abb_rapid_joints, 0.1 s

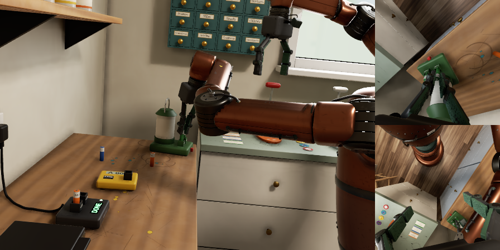R joints 135 45 -91 78 -51 97 -120, 510 13 342, 0 0 -100, 0 100 0, 138. L joints 85 33 -50 75 65 -94 43, 808 94 99, 29 -5 -96, 17 98 0, 13. Torso joints 272. Camera -209 1097 444, 69 -69 -22, -69 -72 9
T_ROB_R: MoveAbsJ [135.4,44.7,-91.3,77.5,-50.8,97.0,-119.5], vmax, fine, tool0;
T_ROB_R: g_MoveTo 138.0;
T_ROB_L: MoveAbsJ [85.5,33.2,-50.3,74.7,65.0,-94.0,42.6], vmax, fine, tool0;
T_ROB_L: g_MoveTo 12.5;
Set_torso [271.9];

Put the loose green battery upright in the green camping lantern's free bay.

T_ROB_L: MoveAbsJ [84.9,33.1,-50.5,74.9,64.6,-93.5,42.7], vmax, fine, tool0;
T_ROB_L: g_MoveTo 0.0;
